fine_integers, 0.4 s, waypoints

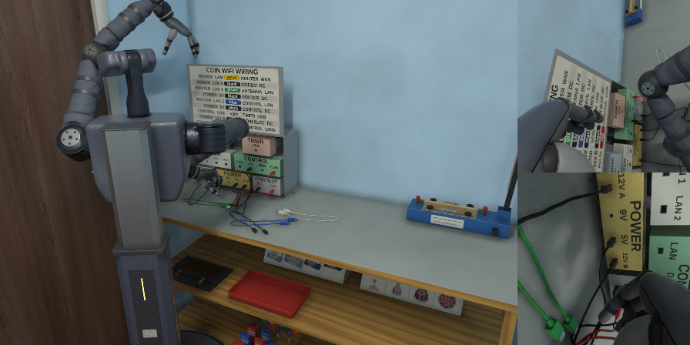R 477 -202 835, -28 -65 -71, 92 -39 0, 15, tips 15 26 124, 15 68 125, 6 43 74, -10 40 66, -21 39 60. L 423 -93 1450, 15 16 -97, -13 98 15, 96, tips 15 12 123, 21 -106 124, 4 -106 125, -13 -107 122, -28 -104 102. Base. Camera -1350 -373 1599, 94 -1 -35, -2 -100 -3
47722,-20209,83490,21354,14218,-8900,1487,1519,2572,12416,1527,6783,12499,643,4335,7418,-992,4012,6581,-2100,3883,5977,42326,-9300,145023,-1717,29631,2330,9600,1506,1203,12307,2109,-10570,12422,400,-10624,12529,-1254,-10688,12155,-2815,-10439,10221,0,0,0

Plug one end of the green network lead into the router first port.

47318,-20486,80004,21179,14450,-8735,655,1526,3061,12386,1530,6375,12483,637,4347,7441,-1000,4029,6538,-2068,3871,5971,42316,-9293,145023,-1715,29629,2333,9600,1502,1197,12309,2111,-10564,12424,400,-10618,12530,-1256,-10692,12154,-2816,-10436,10223,7,0,-4
